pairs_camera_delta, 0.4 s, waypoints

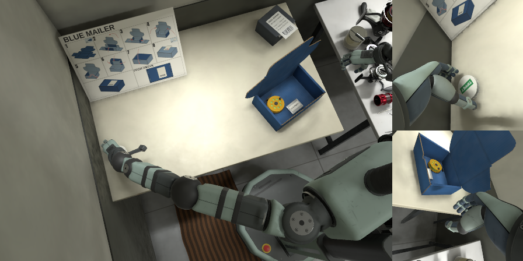R 585 -232 1261, 1 29 96, -95 -30 10, 33, tips 12 17 104, 18 62 105, 3 62 105, -11 63 102. L -302 81 1291, 0 29 96, 71 68 -21, 78, tips 12 6 104, 17 -84 105, 3 -84 105, -11 -85 102. Base. Camera 1291, -1 -28 -96

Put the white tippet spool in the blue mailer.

R: position x=+0 y=+0 z=+0 grip=+1 thumb thumb_x=+0 thumb_y=+0 thumb_z=+0 | L: position x=+0 y=+6 z=+22 grip=-1 thumb thumb_x=+0 thumb_y=-1 thumb_z=+0 index index_x=+0 index_y=+0 index_z=+0 middle middle_x=+0 middle_y=+0 middle_z=+0 ring ring_x=+0 ring_y=+0 ring_z=+0 | base forward=+0 left=+0 turn_left=+0.0
